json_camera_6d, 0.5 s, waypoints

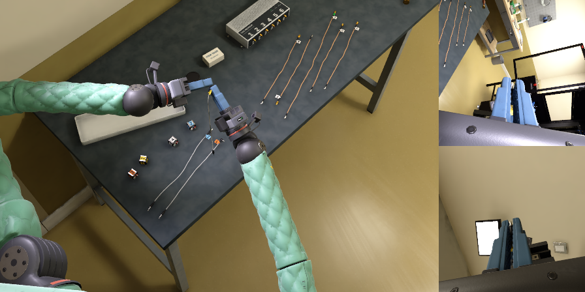R -16 -159 1500, -52 -85 -8, -33 11 94, 5. L -35 -180 1496, 90 -27 34, 33 -8 -94, 6. Camera 1581, -2 -49 -87
{"right": {"position": [-0.016, -0.159, 1.500], "rotation": [0.789, -0.511, 0.341, -0.330, 0.114, 0.937], "gripper": 0.005}, "left": {"position": [-0.035, -0.180, 1.496], "rotation": [-0.284, -0.959, -0.014, 0.329, -0.084, -0.941], "gripper": 0.006}}

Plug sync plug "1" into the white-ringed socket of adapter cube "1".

{"right": {"position": [-0.016, -0.159, 1.500], "rotation": [0.790, -0.511, 0.340, -0.330, 0.113, 0.937], "gripper": 0.000}, "left": {"position": [-0.035, -0.180, 1.495], "rotation": [-0.284, -0.959, -0.014, 0.328, -0.084, -0.941], "gripper": 0.024}}
